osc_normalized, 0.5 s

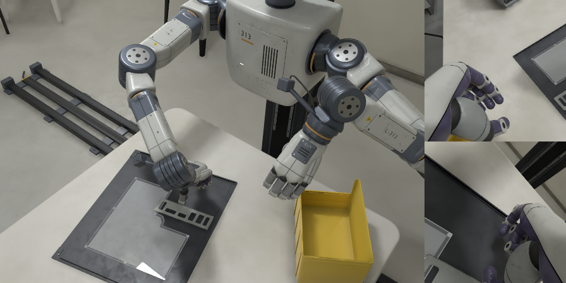R 473 30 28, 0 0 -100, -96 -27 0, 30, tips 16 16 107, 16 78 108, 6 44 74, -10 40 66, -22 39 60. L 470 275 254, -7 -32 -94, -99 -12 11, 19, tips 15 -29 125, 21 -63 125, 4 -64 125, -12 -64 122, -27 -67 109. Camera 1018 560 959, -55 -46 -70, -63 77 -1

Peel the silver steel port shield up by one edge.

[0.232, -0.097, -0.014, 0.000, 0.000, 0.000, 0.37, 0.000, 0.000, 0.000, 0.000, 0.000, 0.000, 0.000, 0.000, 0.000, 0.000, 0.000, 0.000, 0.000, 0.000, 0.000, 0.076, -0.232, -0.177, 0.094, 0.302, -0.092, 0.61, 0.000, 0.000, 0.000, 0.000, 0.000, 0.000, 0.000, 0.000, 0.000, 0.000, 0.000, 0.000, 0.000, 0.000, 0.000]
